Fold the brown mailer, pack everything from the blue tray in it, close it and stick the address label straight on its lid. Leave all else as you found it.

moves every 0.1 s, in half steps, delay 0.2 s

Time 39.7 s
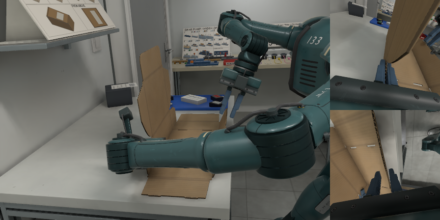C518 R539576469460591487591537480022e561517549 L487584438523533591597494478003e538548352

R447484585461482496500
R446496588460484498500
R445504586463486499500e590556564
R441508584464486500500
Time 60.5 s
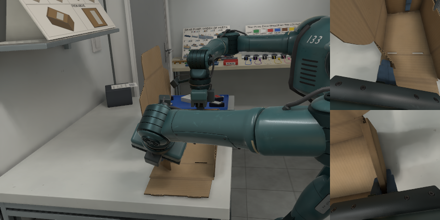C518 R523593486499600500522500598009e560535551 L493584422494567574589536474000e555537335

L522502575472486526500e451472538
L492502581469484526500
L463504581474482525500
L460504559482486517500
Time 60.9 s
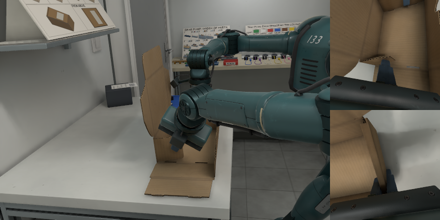C518 R523593486499600500522500597009e560535551 L502584434474575561582550474000e553534336

hold
L512486479492506498500
L541464443485520489500
L555452421483532485500
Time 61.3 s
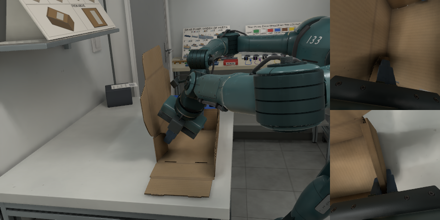C518 R523593486499600500522500597009e560535551 L496585446460578548578556474000e540530349

L560452410487538485500
L560460408494540487500
L564468410498542489500
L580486418502540492500
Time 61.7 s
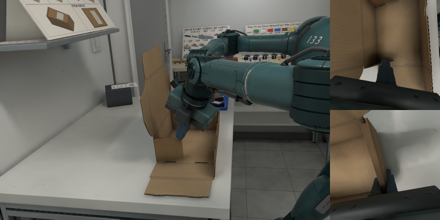C518 R523593486499600500522500597009e560535551 L506577432475586545575547454000e551528338

L599500425505536497500
L585524447507532503500
L551548472504532509500
L514556493500528510500
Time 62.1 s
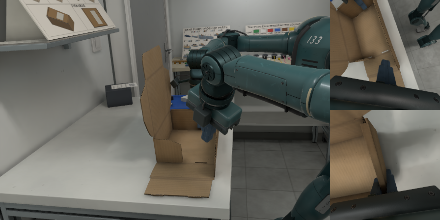C518 R523593486499600500522500597009e560535551 L523573415492586550562544435000e571534326

L491552501495524511500
L457534515488520503500
L421516530478518496500e381466553
R500510500 L415502553477520494500
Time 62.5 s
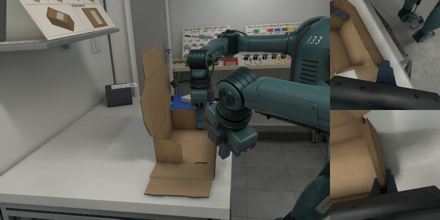C518 R523593486499600500522500597009e560535551 L528583411496585552544548424000e577536324

L432498571481526496500
L471498585488530496500
L503500593489532495500
L538500583494530495500
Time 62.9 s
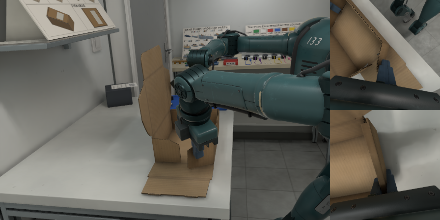C518 R523593486499600500523500597009e560536551 L514585421506592539532535412000e552529337

L565502567497528492500
L556502539501520494500
L526502516
hold
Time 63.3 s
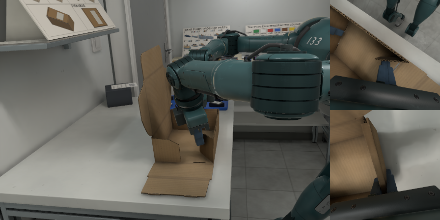C518 R523593486499600500523500597009e560536551 L520584438518593531513529405000e538526352

hold
L464474479509512506500e513492484
L432450457518520512500
L424456436522516514500
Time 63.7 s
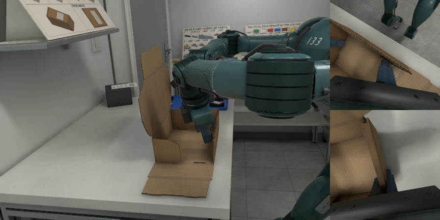C518 R523593486499600500523500597009e560536551 L523585440520593531510529405000e538526353

R500508500 L440480423520506511500
R500506500 L448494410520500508500
R500502500 L454498398521498505500
R500502500494500499500 L462502392521496502500
